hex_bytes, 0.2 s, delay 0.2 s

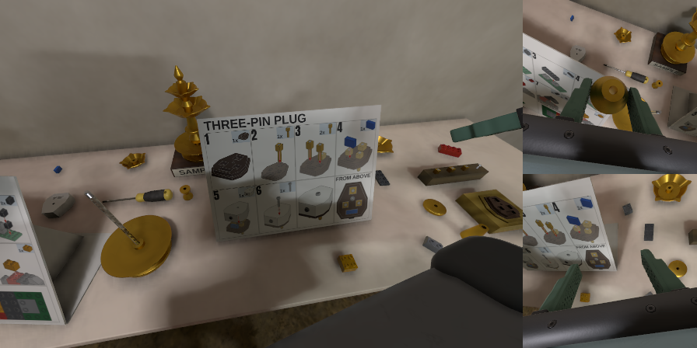R 356 185 278, -31 77 56, 93 12 35, 79. L -411 145 164, -18 73 65, 96 0 27, 47. Base. Head -20 46. Camera 484, 0 72 70, 100 0 0

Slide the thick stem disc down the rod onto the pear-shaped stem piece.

6A298B9277647FA85D4F0800800800800800800AA0800800800800800
